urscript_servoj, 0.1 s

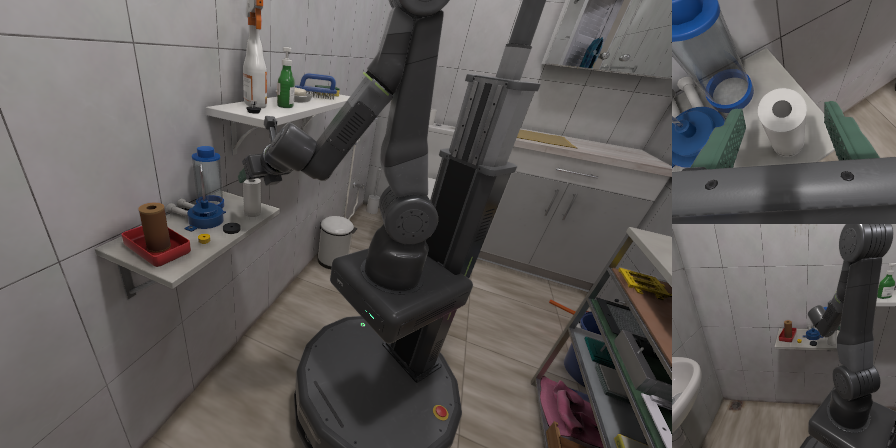R joints 33 16 132 -98 42 -40, 304 -321 122, 4 -81 -59, -100 -5 0, 68. Torso joints 305. Base. Camera 593 442 443, -52 -70 -49, -83 55 11
servoj([0.5692, 0.2813, 2.3050, -1.7042, 0.7250, -0.7022])
rq_move(96)
set_torso([0.305])
set_base([0.000, 0.000, 0.0000])

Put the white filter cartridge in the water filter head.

servoj([0.5925, 0.2914, 2.2919, -1.7156, 0.7153, -0.7040])
set_base([0.000, 0.000, -0.0001])
